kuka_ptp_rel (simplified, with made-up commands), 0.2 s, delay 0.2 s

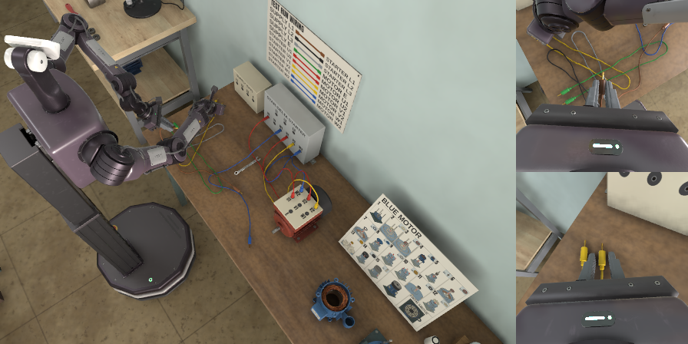R joints 41 -9 -50 33 -6 -26 33, 670 93 16, 62 30 -73, 45 -90 1, 24. L joints 78 49 -113 131 -32 -44 107, 380 50 155, 44 -35 -83, -62 -78 0, 11. Torso joints 833. Base. Camera 17 -936 1520, 32 37 -87, 75 -66 0

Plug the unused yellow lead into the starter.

R: GRIP(0.0)
L: GRIP(0.5)
